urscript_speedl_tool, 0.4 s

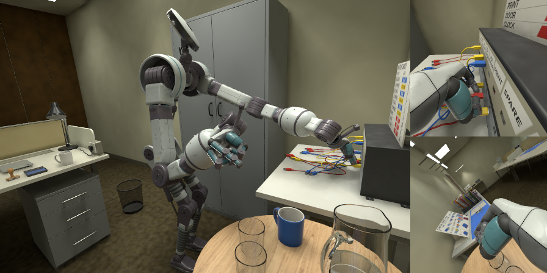R 74 207 504, 38 34 -86, -92 0 -40, 0, tips 30 55 100, 26 60 154, 8 54 93. L 698 407 914, 48 85 -23, -44 0 -90, 0, tips 20 -44 132, 27 -73 136, 9 -55 79. Base. Camera 1251, -2 24 97, 100 7 0

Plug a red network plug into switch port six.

speedl(in_tool([0.000, 0.000, 0.000, 0.00, 0.00, 0.00]), a=5) # right
rq_move(255) # right
set_thumb([0.000, 0.000, 0.000]) # right
set_index([0.000, 0.000, 0.000]) # right
set_middle([0.000, 0.000, 0.000]) # right
speedl(in_tool([0.005, 0.000, 0.003, 0.00, 0.00, 0.00]), a=5) # left
rq_move(255) # left
set_thumb([0.000, 0.000, 0.000]) # left
set_index([0.000, 0.000, 0.000]) # left
set_middle([0.000, 0.000, 0.000]) # left
set_base([0.000, 0.000, 0.000])
